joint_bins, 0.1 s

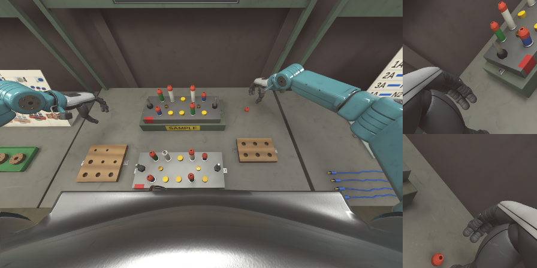R joints 67 40 -80 67 62 -41 22, 614 -278 127, 0 0 -100, 98 21 0, 47, tips 15 16 124, 24 78 125, 7 78 125. L joints 29 81 -41 106 70 -43 14, 445 421 193, 0 0 -100, -98 22 0, 45, tips 15 -17 124, 24 -77 126, 6 -77 125. Torso joints 446. Base. Head 0 60. Camera 97 0 636, 50 0 -87, 0 -100 0

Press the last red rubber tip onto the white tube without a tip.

123 119 129 111 132 137 119 126 128 128 128 128 128 128 128 128 128 128 128 128 128 128 128 128 119 128 128 128 128 128 128 128 128 128 128 128 128 128 128 128
